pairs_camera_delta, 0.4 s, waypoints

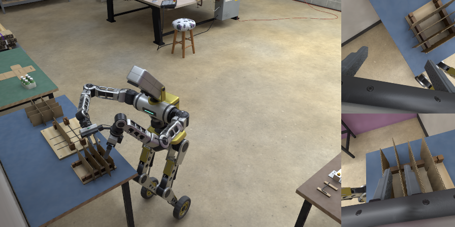R -470 193 1887, 46 87 -18, -82 34 -47, 24. L -334 195 1639, -39 76 52, 10 -53 84, 110. Base. Camera 1422, -1 -81 -58

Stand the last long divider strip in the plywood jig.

R: position x=+5 y=+2 z=-2 rotation rx=+0.0 ry=-2.2 rz=-1.7 | base forward=+0 left=+0 turn_left=+0.0
